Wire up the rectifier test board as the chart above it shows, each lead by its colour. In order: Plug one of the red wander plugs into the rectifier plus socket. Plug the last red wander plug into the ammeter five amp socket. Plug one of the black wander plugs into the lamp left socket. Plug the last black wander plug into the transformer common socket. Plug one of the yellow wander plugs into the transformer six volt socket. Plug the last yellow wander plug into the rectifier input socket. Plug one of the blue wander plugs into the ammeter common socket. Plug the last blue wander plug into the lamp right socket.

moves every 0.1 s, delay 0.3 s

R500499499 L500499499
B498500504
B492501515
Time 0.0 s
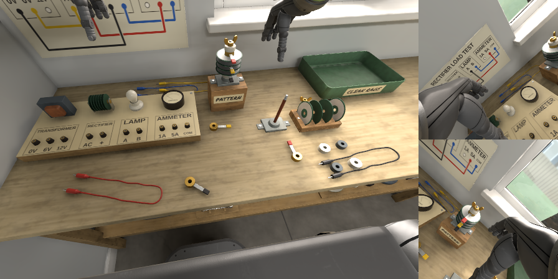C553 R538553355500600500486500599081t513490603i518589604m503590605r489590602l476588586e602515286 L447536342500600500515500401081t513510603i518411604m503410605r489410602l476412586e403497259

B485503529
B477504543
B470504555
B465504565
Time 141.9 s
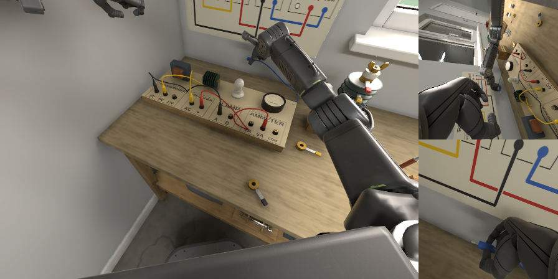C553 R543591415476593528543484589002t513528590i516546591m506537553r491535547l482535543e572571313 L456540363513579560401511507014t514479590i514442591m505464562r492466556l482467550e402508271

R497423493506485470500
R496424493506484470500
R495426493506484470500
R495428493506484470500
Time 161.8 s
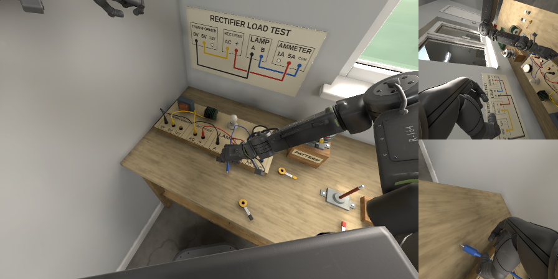C553 R519655332502598522400500508014t514521590i514558592m506536562r491534555l482533550e590558308 L456540363513579560401511507014t514479590i514442591m505464562r492466556l482467550e402508271

hold
hold
hold
R500508499500501500500
R500517499501502500500
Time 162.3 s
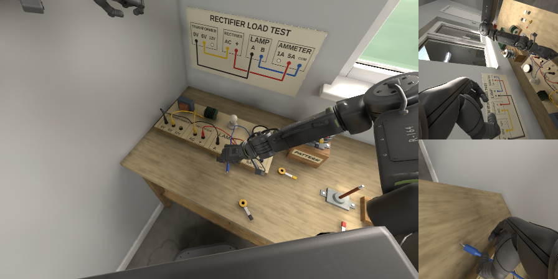C553 R519656332502598522400500508014t514521590i514558592m506536562r491534555l482533550e590558308 L456540363513579560401511507014t514479590i514442591m505464562r492466556l482467550e402508271

R500524500
R501525500501502500500
R500521500
R500515499501501500500
hold
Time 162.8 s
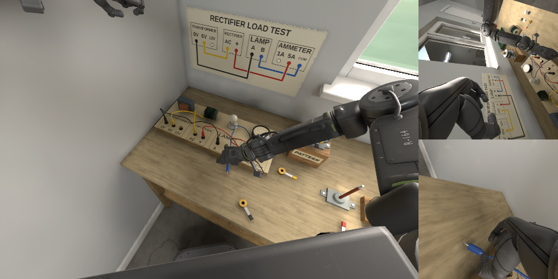C553 R519661332502597522401500510014t514521590i514558592m506536562r491534555l482533550e590565307 L456540363513579560401511507014t514479590i514442591m505464562r492466556l482467550e402508271

hold
hold
hold
Rt501502500i500497500
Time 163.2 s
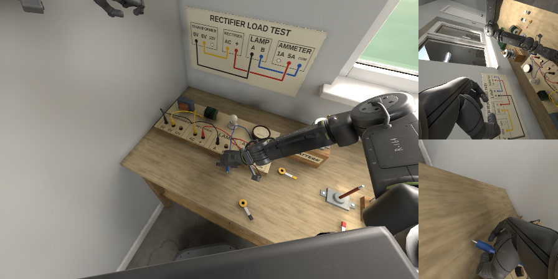C553 R519666332503597523401500511014t514521590i514558592m506536562r491534555l482533550e590569306 L456540363513579560401511507014t514479590i514442591m505464562r492466556l482467550e402508271

Rt500505500i500495500
Ri500495500
Rt500503500i500495500
Ri501495500
Rt501501500i501495500
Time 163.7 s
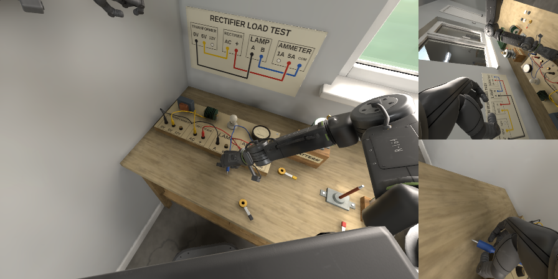C553 R519666332503597523401500511009t514524590i515555592m506536562r491534555l482533550e590569306 L456540363513579560401511507014t514479590i514442591m505464562r492466556l482467550e402508271

Rt501502500i501495500
Rt500503500i500495500
Rt500506497i501494496m500500499r500500499
Rt501514492i502487490m500500498r500500498l501500498
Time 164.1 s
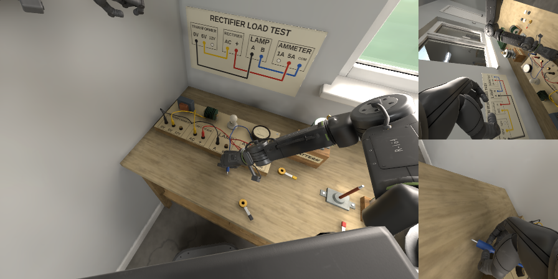C553 R519666332503597523401500511004t515526591i515549592m506536562r491534555l482533550e590569306 L456540363513579560401511507014t514479590i514442591m505464562r492466556l482467550e402508271

Rt502519488i504483486m500500497
Rm500500497r500500498
Rt503520488i503481486m500500497r500500498l501500498
R500496499t503519489m500500497r500500498
